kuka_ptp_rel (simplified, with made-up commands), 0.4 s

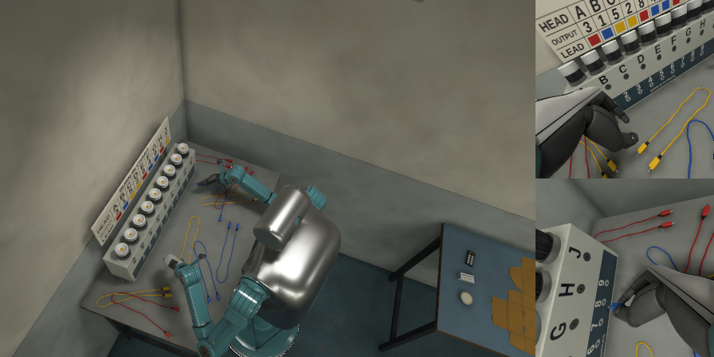R joints 22 12 -7 101 20 -75 120, 581 -197 125, 62 69 -37, 22 -61 -77, 1, tips 16 35 124, 16 56 125, 7 45 63. L joints 6 29 -15 135 18 -82 47, 416 186 135, 9 -31 -95, -99 -15 -5, 12, tips 15 -28 124, 15 -66 125, 6 -44 74. Torso joints 349. Base. Camera -40 583 1726, 19 -52 -83, -84 -52 14

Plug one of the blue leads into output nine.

R: PTP_REL {A1 -0.10, A2 0.05, A3 0.06, A4 0.15, A5 0.07, A6 -0.02, A7 -0.01}
R: GRIP(0.5)
L: PTP_REL {A1 -0.04, A2 -0.03, A3 -0.05, A4 0.15, A5 -0.12, A6 -0.09, A7 0.05}
SET_base({forward 13.8, left 26.8, turn_left -6.42})
